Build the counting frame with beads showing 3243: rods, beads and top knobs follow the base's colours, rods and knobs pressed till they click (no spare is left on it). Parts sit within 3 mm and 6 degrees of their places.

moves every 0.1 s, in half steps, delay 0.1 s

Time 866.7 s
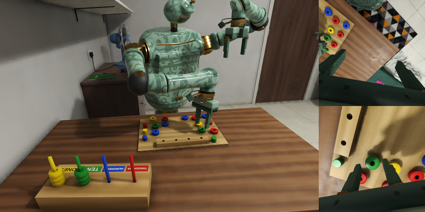C525 R543610424490599491441501581045e480554410 L591540474501600499588500548110e643507519

R502532495
R501534496
R503526497
R503518497
R503510497500500500460
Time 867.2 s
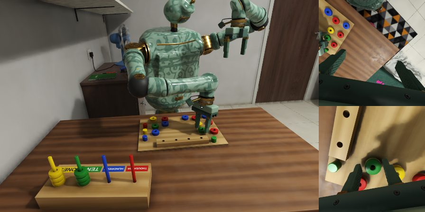C525 R542616423490599491441501581045e480558411 L591540474501600499588500548110e643507519

R501506497500500500460
R502506499500500500465
hold
R499502496
R485490486
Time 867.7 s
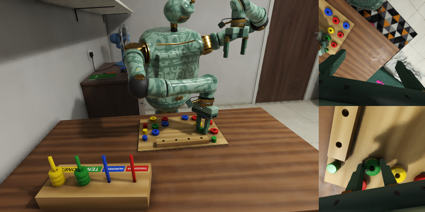C525 R542616423490599491441501581034e480558411 L591540474501600499588500548110e643507519

R466474472
R443462453
R421456439
R409456431
R406458427
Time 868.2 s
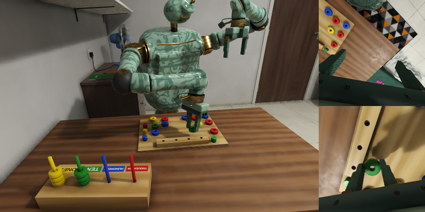C525 R524606411490599491441501581034e460549409 L591540474501600499588500548110e643507519

R406458427
R403458426
R403460426
R403460424
R403462424
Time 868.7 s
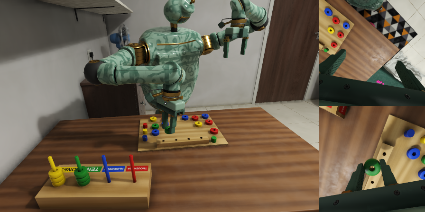C525 R495592390490599492441501581034e437540414 L591540474501600499588500548110e643507519

R403462424
R403462424498498501500
R403464424
R402466422
R402466422
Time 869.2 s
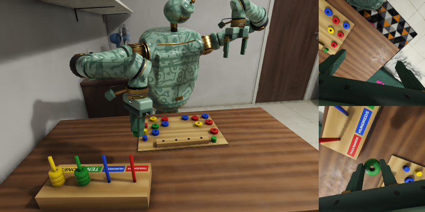C525 R470583373490599492440501580034e424535421 L591540474501600499588500548110e643507519

R402468422
R402470422
R405476426
R413482429
R438492446498500501500
